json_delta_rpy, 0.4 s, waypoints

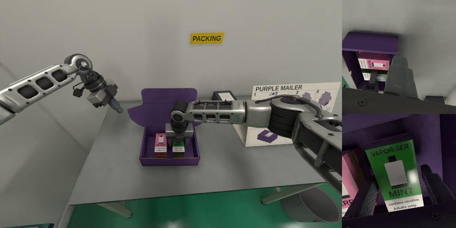R 435 -33 54, 0 0 -100, 2 -100 0, 64. L 508 221 200, 0 -34 -94, 99 -12 5, 0. Base. Head 0 45. Camera 121 0 562, 71 0 -71, 0 -100 0

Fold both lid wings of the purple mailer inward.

{"right": {"position": {"x": 0.3, "y": -0.3, "z": 150.3}, "rotation": {"roll": 0.2, "pitch": 0.2, "yaw": -7.1}}, "left": {"position": {"x": 0.1, "y": 0.0, "z": 0.0}}}
